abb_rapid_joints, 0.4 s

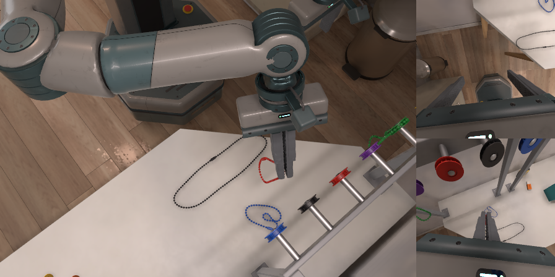R joints 99 30 -87 84 -110 89 -95, 792 -206 235, 45 -14 -88, -50 -86 -11, 3. L joints 96 20 -88 96 -84 94 -104, 601 41 169, 0 0 -100, 0 -100 0, 128. Torso joints 645. Camera 834 -409 889, -25 19 -95, 63 78 -1
T_ROB_R: MoveAbsJ [98.5,29.7,-87.4,84.3,-110.3,88.7,-94.6], vmax, fine, tool0;
T_ROB_R: g_MoveTo 3.3;
T_ROB_L: MoveAbsJ [96.0,20.4,-87.5,95.7,-84.1,94.0,-104.4], vmax, fine, tool0;
T_ROB_L: g_MoveTo 128.0;
Set_torso [644.7];

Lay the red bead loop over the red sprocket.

T_ROB_R: MoveAbsJ [103.8,27.9,-83.7,81.0,-106.6,97.1,-77.0], vmax, fine, tool0;
T_ROB_R: g_MoveTo 6.2;
